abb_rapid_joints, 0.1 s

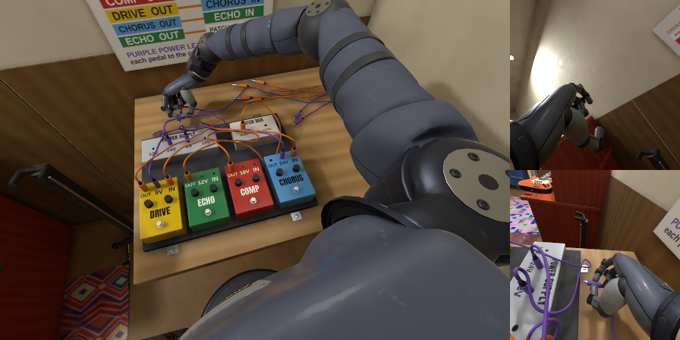R joints 91 31 -122 57 -21 48 134, 633 -145 38, -31 30 -90, 68 73 1, 0, tips 18 35 106, 20 55 108, 7 44 64, -10 42 57, -22 42 52. L joints -1 65 -13 139 152 49 -98, 521 285 228, 86 0 -50, -50 0 -86, 33, tips 15 -13 110, 15 -80 110, 7 -43 74, -10 -40 66, -21 -39 60. Torso joints 656. Base. Head -36 58. Camera 106 -40 533, 43 -31 -85, -59 -81 0
T_ROB_R: MoveAbsJ [91.2,30.6,-121.6,57.2,-20.9,48.1,134.2], vmax, fine, tool0;
T_ROB_R: g_MoveTo 0.0;
T_ROB_R: Set_thumb [18.4,35.1,106.5];
T_ROB_R: Set_index [20.1,55.5,107.8];
T_ROB_R: Set_middle [6.5,44.4,63.8];
T_ROB_R: Set_ring [-10.2,42.2,57.2];
T_ROB_R: Set_little [-21.6,41.6,51.9];
T_ROB_L: MoveAbsJ [-1.4,64.5,-12.8,139.1,152.5,48.7,-97.6], vmax, fine, tool0;
T_ROB_L: g_MoveTo 33.4;
T_ROB_L: Set_thumb [14.9,-13.2,109.7];
T_ROB_L: Set_index [15.2,-80.1,110.4];
T_ROB_L: Set_middle [6.6,-43.1,74.0];
T_ROB_L: Set_ring [-9.9,-40.3,66.2];
T_ROB_L: Set_little [-21.5,-38.9,59.7];
Set_torso [656.0];
Set_base [0.0,0.0,0.0];
Set_head [-36.1,58.2];

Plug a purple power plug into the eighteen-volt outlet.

T_ROB_R: MoveAbsJ [93.1,30.6,-121.8,57.2,-21.1,49.6,135.6], vmax, fine, tool0;
T_ROB_R: Set_thumb [19.1,44.7,101.7];
T_ROB_R: Set_index [20.7,47.4,102.8];
T_ROB_R: Set_middle [6.5,44.6,62.9];
T_ROB_R: Set_ring [-10.2,42.9,56.0];
T_ROB_R: Set_little [-21.6,41.5,51.0];
T_ROB_L: MoveAbsJ [-1.3,64.5,-12.9,139.1,152.6,48.7,-97.7], vmax, fine, tool0;
T_ROB_L: g_MoveTo 34.0;
T_ROB_L: Set_thumb [15.0,-13.3,109.8];
T_ROB_L: Set_index [14.7,-80.7,110.2];
T_ROB_L: Set_middle [6.6,-43.1,74.1];
T_ROB_L: Set_ring [-10.0,-40.2,65.7];
T_ROB_L: Set_little [-21.4,-39.1,59.8];
Set_head [-36.0,58.1];
